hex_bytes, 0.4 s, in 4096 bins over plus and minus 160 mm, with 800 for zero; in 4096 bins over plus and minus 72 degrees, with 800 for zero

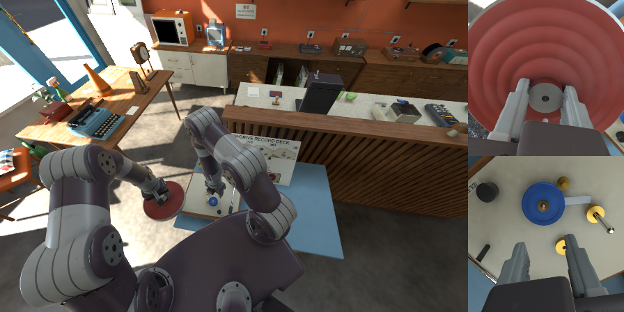R -91 805 333, 0 100 -1, -84 1 54, 42. L -344 735 279, 0 100 0, 87 0 49, 38. Base. Camera 927, 0 81 58, 100 0 0

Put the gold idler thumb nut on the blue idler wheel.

6B28E07BE7FD7FD6588EA803807800800800800B53800800800
